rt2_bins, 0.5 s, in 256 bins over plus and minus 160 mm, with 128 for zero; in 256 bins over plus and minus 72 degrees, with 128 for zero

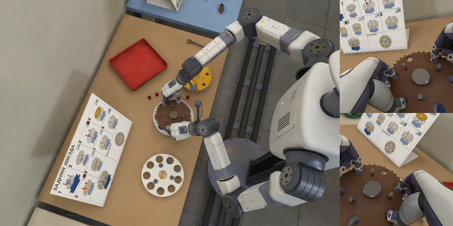R 544 -55 96, -17 30 -94, 87 49 0, 25, tips 15 19 124, 15 74 125, 6 44 71, -10 40 63, -21 40 57. L 488 47 96, 16 -30 -94, -87 -49 0, 25, tips 15 -19 124, 15 -74 125, 6 -44 71, -10 -40 63, -21 -39 57. Base. Camera 446 436 1321, 7 -34 -94, -95 -30 4

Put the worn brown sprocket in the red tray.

0 128 128 154 128 128 128 229 128 128 128 128 127 128 128 128 123 128 129 124 128 128 125 128 127 154 128 128 128 227 128 127 128 128 129 128 128 128 125 128 128 125 128 127 125 128 128 128
